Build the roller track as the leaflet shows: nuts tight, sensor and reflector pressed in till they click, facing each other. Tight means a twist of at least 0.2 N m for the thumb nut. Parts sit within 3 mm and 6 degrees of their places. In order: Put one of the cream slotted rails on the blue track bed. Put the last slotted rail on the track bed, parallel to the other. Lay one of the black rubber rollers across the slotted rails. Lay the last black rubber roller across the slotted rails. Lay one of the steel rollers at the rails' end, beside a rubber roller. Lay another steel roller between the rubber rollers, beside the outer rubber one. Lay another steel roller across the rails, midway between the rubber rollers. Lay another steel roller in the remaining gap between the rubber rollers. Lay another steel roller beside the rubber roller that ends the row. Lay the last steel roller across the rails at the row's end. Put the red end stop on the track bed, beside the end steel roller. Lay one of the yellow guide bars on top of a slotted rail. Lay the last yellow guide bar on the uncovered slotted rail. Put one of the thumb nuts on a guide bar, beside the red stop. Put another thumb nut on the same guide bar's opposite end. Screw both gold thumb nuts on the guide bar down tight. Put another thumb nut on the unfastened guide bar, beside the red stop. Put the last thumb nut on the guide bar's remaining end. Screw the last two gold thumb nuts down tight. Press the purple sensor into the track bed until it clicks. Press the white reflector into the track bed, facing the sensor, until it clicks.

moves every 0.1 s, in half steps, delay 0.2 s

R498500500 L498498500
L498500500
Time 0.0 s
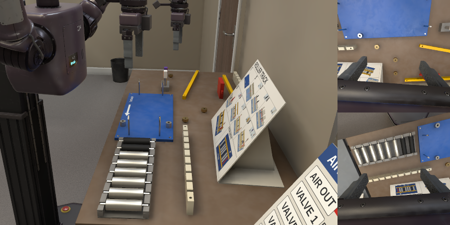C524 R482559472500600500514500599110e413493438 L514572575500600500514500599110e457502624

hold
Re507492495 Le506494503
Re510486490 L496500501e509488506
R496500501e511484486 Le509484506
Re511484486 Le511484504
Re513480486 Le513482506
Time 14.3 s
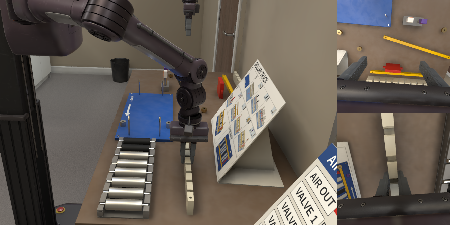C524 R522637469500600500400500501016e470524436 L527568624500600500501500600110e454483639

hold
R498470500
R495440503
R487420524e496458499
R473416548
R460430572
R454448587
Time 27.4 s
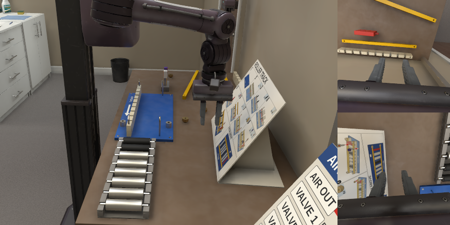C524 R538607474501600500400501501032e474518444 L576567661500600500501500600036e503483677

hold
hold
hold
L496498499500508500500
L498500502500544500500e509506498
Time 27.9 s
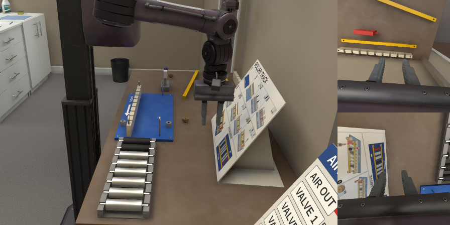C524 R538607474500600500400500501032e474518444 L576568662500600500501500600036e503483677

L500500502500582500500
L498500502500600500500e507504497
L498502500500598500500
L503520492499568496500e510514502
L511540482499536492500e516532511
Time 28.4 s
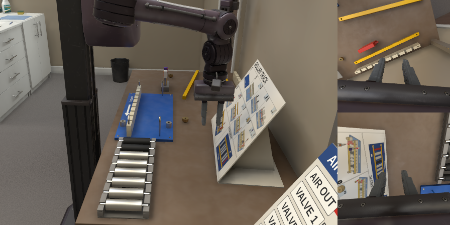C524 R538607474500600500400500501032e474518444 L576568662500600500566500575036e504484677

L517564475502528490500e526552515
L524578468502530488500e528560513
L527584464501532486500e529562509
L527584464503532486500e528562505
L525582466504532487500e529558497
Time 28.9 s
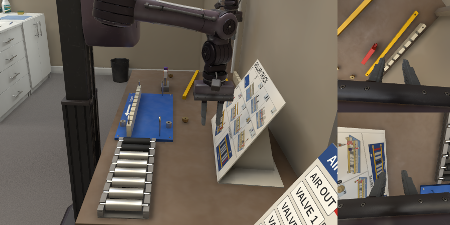C524 R538607474500600500400500501032e474518444 L582586654509600500586492550036e509497681

L525582466504534487500
L527582464505534485500e529546485
L527582464505532485500e530552483
L525584464506532487500
L525580466506530487500
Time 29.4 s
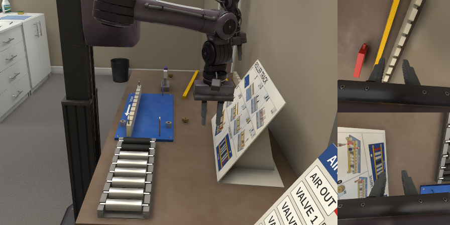C524 R538607474500600500400500501032e474518444 L590610644521598500596479520036e516511679

L519562473506526489500e520546481
L513542482506518491500
L506522491503508494500
hold
hold
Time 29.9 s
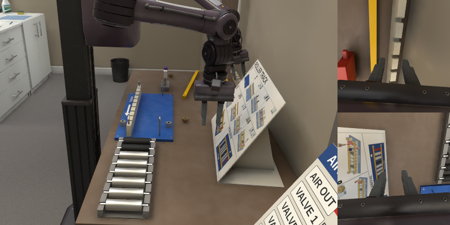C524 R538607474500600500400500501032e474519444 L595625637529596500596471499036e521520674

hold
hold
L500498502
L499498504
hold
hold
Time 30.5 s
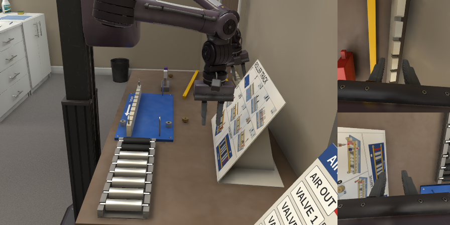C524 R538607474500600500400500501032e474519444 L595625637529596500596471499036e521520674

hold
L502514500
L506528501
L508534501
L508534501
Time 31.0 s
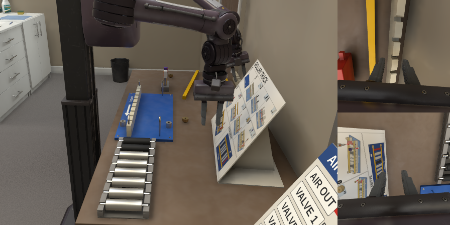C524 R538607474500600500400500501032e474519444 L596628638529596500596471499036e522522673

L508530501498502498500
L506524501
L502512500
hold
hold
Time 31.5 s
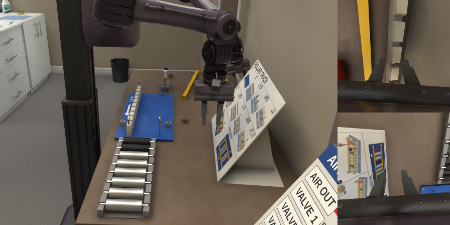C524 R538607474500600500400500501032e474519444 L599636637530595499595470498036e524527670

L498498502500500500464
hold
hold
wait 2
L497502504
hold
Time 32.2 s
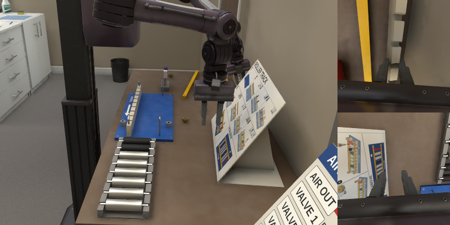C524 R538607474500600500400500501032e474519444 L598635637530596499596470498016e524527670

hold
L500476502
L500446502
L500414500e492456513
L496400501e490446512
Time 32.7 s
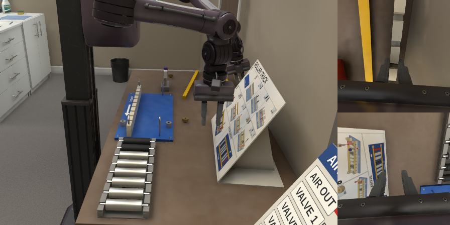C524 R538607474500600500400500501032e474519444 L599632638529596499596471498016e523524672

L496412501
L496438501
L500466500
L500486500
hold
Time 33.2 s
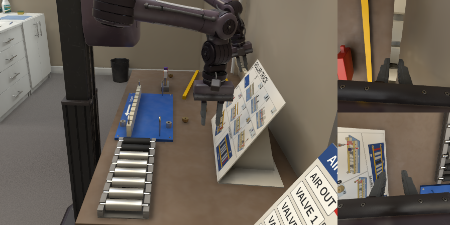C524 R538607474500600500400500501032e474518444 L598612638530595499595470498016e520514675

hold
hold
hold
hold
L496496499
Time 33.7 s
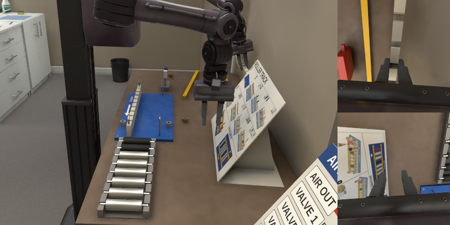C524 R538607474500600500400500501032e474518444 L599612638530596499596470498016e520514675

hold
hold
hold
B497500500
L498496502 B488501500
B475503500
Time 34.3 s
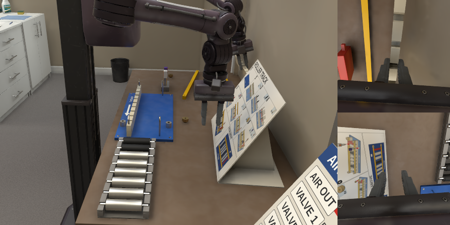C524 R538607474500600500400500501032e473518444 L598612637530596499596470498016e520514675

B462504499
B451505499
B444506499
B440507500
B440507500
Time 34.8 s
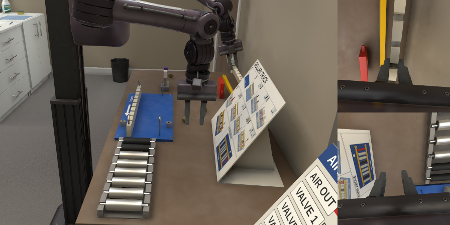C524 R519607476500600500400500501032e450519446 L579611639530596499596470498016e497514678

B442506499
B448505499
B455505499
B466504499
B479503500
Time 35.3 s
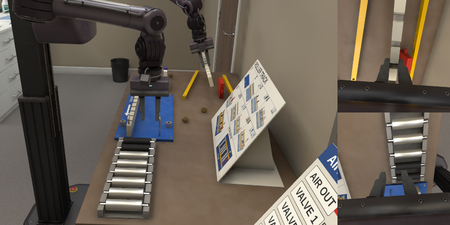C524 R487607480500600500400500501032e421518450 L548611643530595499595470498016e468514680

B492501500
hold
hold
hold
hold
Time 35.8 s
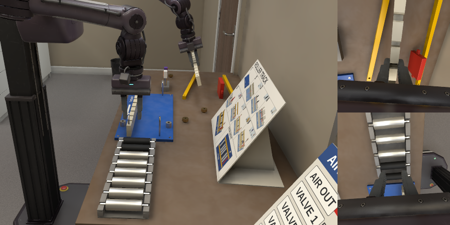C524 R480607480500600500400500501032e416518451 L541612643529596499596471498016e463515681

hold
hold
hold
hold
hold
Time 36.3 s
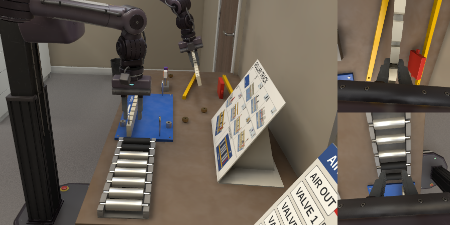C524 R479606480501600500400501501032e415518451 L540611643530595499595470498016e463514681

L486494479500500502500
L470490454499500504500
L460488432501500506500
L454488416501500508500
L453488410500500510500
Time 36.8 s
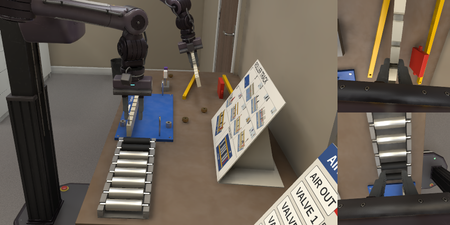C524 R480607480500600500400500501032e415518451 L537611637527596499596473498016e464514678

L453488410500500510500e527494450
L451488410498500510500e526492448
L451488412498502510500e524494445
L451488414500502510500
L453488412501500508500
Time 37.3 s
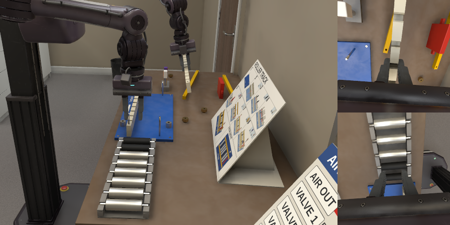C524 R480607480500600500400500501032e415518451 L525609611518598499598482499016e471512666

L451488410499500508500
L451490412498500510500
L451492414500500510500e516502426
L451498412500500510500e510486412
L453504412498500510500e506492414
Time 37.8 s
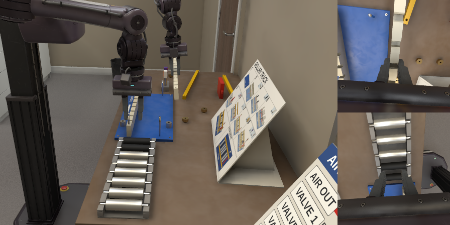C524 R480607480500600500400500501032e415518451 L512607586509600499600491499016e476513648

L454510418501502508500e504514423
L465512437499502506500e501518437
L475516461499500504500
L488510486
hold
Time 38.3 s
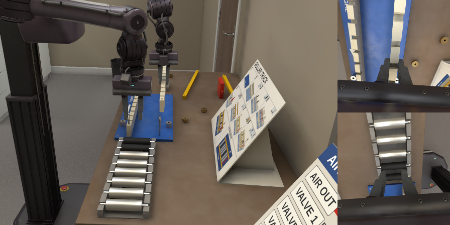C524 R480607480500600500400500501032e415518451 L501610565501600500600499499016e477515630

L497496504
hold
hold
L498502502499500504500
L498508502499500506500
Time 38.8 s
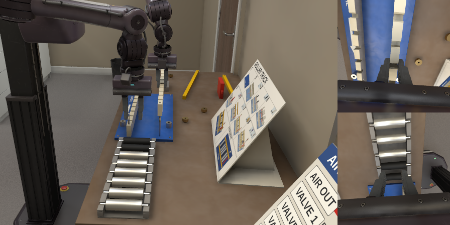C524 R480607480500600500400500501032e415518451 L500611564500600500600500499016e477515629

L498510502499500506500
L499506504
L497506504
L498506502
L498502502
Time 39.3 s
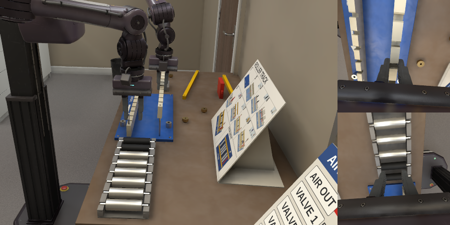C524 R480607480500600500400500501032e415518451 L500614564496600499600504499016e477517629

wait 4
L497496504
hold
hold
hold
L499500504
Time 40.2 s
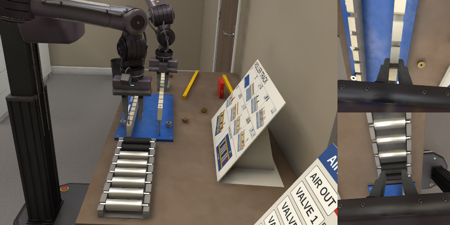C524 R480607480500600500400500501032e415518451 L500615564496600499600504499016e477518629

L499506504
L499510504
L498510502
L498506502500500500500
hold
hold
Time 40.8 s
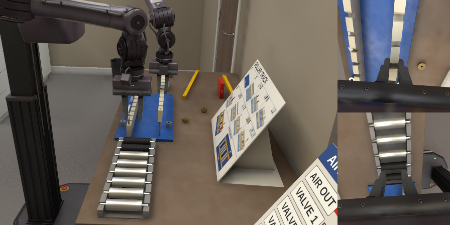C524 R480607480500600500400500501032e415518451 L500618564496600499600504499016e477520628

hold
L496504501499500496500
L494514501499500494500
L493526503499500494500
L495534503
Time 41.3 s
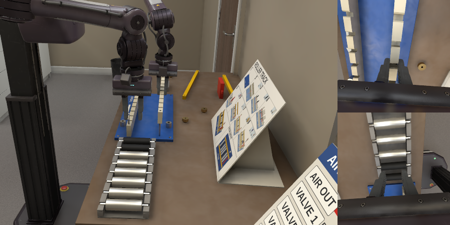C524 R480607480500600500400500501032e415518451 L500620564499600499600501499016e477521628

L497542504
L498544502
L498532502
L498520502
hold
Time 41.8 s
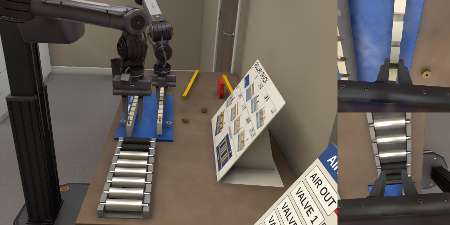C524 R480607480500600500400500501032e415518451 L500631564500600499600500499016e477528627

hold
L495498503
hold
L498500502500500500516
hold
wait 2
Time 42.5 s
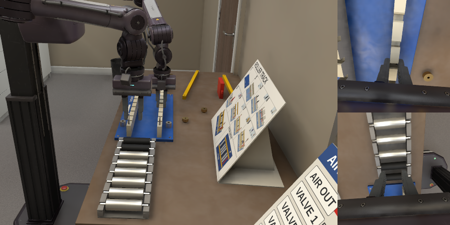C524 R480607480500600500400500501032e415518451 L500633564500600499600500499016e477528626

hold
L497498504
hold
hold
hold
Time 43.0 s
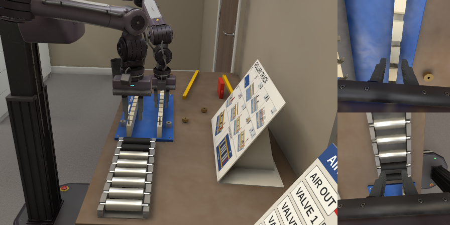C524 R480607480500600500400500501032e415518451 L500633564500600499600500499032e477528626

R498498502500466500500 L498472502e500480498
R498498502500430500500 L499444506e505464507
R498498502500418500500 L506432532e504458533
R497498504500420500500e504504501 L512436559e505458552
R499496504498420498500 L519456585
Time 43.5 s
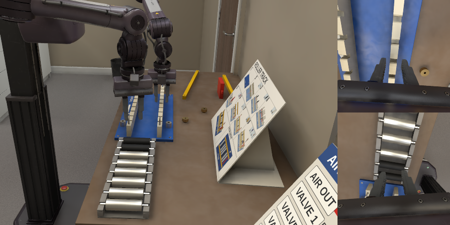C524 R480607480500600500408500460032e415518451 L501623566500600499600500499032e477522630

R495498503498418500500 L524478600
R498496502500420500500 L526488604
R499500504500424500505 L526488604
R500514512500448500500 L526488602e485484562
R498528524500470500500 L526488602e481480558
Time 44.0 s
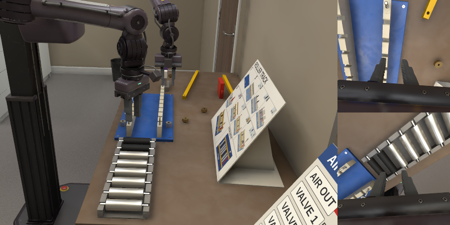C524 R480607481500600500461500408032e415519451 L508616592500600499600500499032e476515653

R497544538500476500500 L524488602
R499558549500474500500 L526488604
R500562553500474500500e552510514 L525488606
R501558549500474498500e548520515 L526488604
R499544538500480498500e538518513 L526488602502500500500
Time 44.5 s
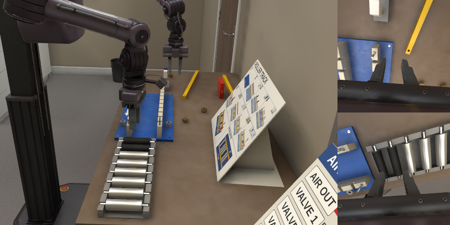C524 R480620491499600500487500401037e425520453 L515613621500600499600500499032e469511670

R499530526500486498500e528512511 L524488602
R497514514 L524486604
R497502506500498500500 L526486604
L526488602e488510520
L524488604
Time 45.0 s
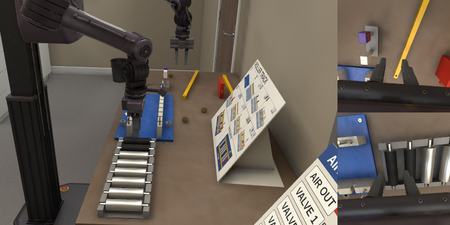C524 R480628497500600500499500400037e431523455 L523610649500600499600500499032e462510680

L524490602
L525490598
L518490579
R498498500 L512490555
L505494527
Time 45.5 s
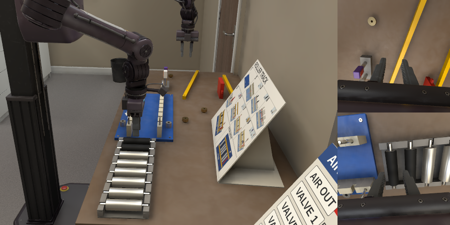C524 R481628497500600500499500400037e431522455 L531607676500600499600500499032e460511684

hold
hold
hold
hold
hold
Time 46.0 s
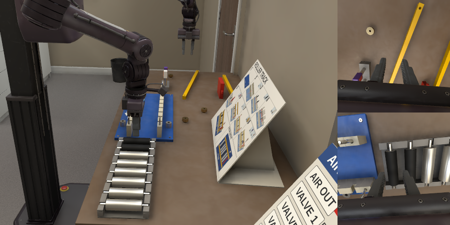C524 R481628497500600500499500400037e431522455 L532607679500600500600500499032e461512683

L496500497
hold
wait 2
R497514504
R499528506
R499534504
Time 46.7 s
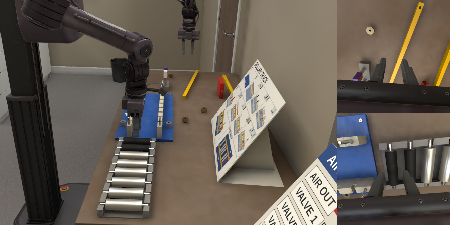C524 R481628497500600500499500400037e431523456 L531607679500600500600500499032e461512683

R498534502 L498498500
R496532501
R498528500
R498516500
hold
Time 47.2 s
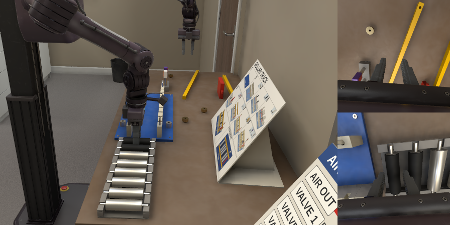C524 R480638498500600500499500400037e435526457 L532607679500600500600500499032e461512683

hold
R498498500500500500463
hold
hold
hold
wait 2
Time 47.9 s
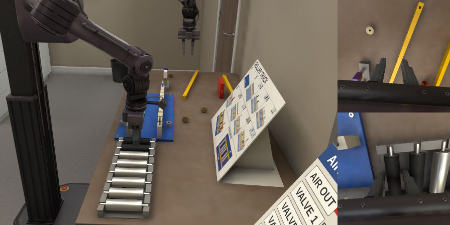C524 R481639498500600500499500400027e435526458 L532607679500600500600500499032e461512683

hold
hold
R498472502
R497444504
R499424514
R499414530
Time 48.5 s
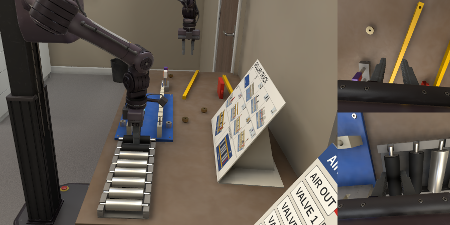C524 R481633498500600500499500400027e433524456 L532607679500600500600500499032e461512683

R502422557500500500500
R504442580
R505468594e570482539
R504488602e582488554
R504500602e582498562
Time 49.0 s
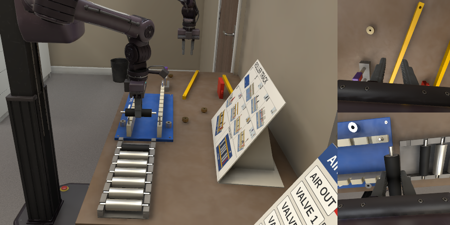C524 R482616515500600500499500400027e441519461 L531607679500600500600500499032e461512683

R502508602e579506569
R502510602e575508577
R504508602e569508580
R504510602
R504512600
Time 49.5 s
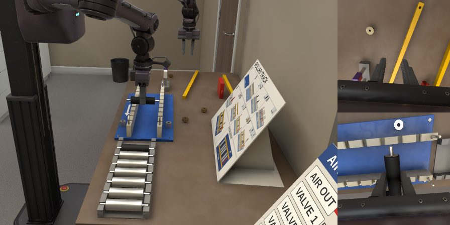C524 R483618544500600500499500400027e462520480 L532607679500600500600500499032e461511683

R504510600
R504508600
R502508600
R502508600
R502510598e517510599
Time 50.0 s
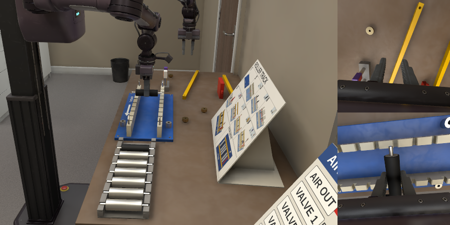C524 R485621572500600500499500400027e474525505 L532607679500600500600500499032e461511683

R503510594
R503512574
R499514549502500500500
R500508522
R499502504
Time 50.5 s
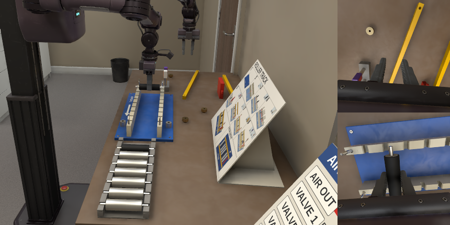C524 R486625595499600500499500400027e476528527 L532607679500600499600500499032e460511683

hold
hold
hold
hold
hold
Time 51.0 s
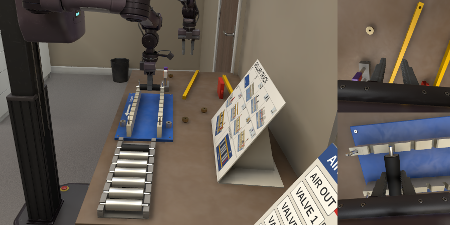C524 R487626596499600500499500400027e476529528 L532607679500600500600500499032e461511683

R497498495
hold
hold
hold
R498502498
